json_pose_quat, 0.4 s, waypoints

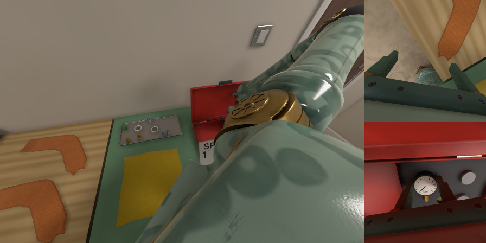R 119 -612 840, 0 1 -100, -56 -83 0, 47. L 455 260 949, 26 0 -97, 0 -100 0, 110. Base. Head -57 48. Camera 114 -66 1360, 36 -56 -74, -84 -54 0
{"right": {"position": [0.119, -0.612, 0.840], "rotation": [0.004, -0.957, 0.291, 0.003], "gripper": 0.047}, "left": {"position": [0.455, 0.260, 0.949], "rotation": [0.001, -0.991, -0.002, -0.130], "gripper": 0.110}, "base": [0.000, 0.000, 0.000], "head": [-0.996, 0.836]}

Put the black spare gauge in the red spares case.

{"right": {"position": [0.119, -0.611, 0.835], "rotation": [0.004, -0.957, 0.291, 0.004], "gripper": 0.037}}
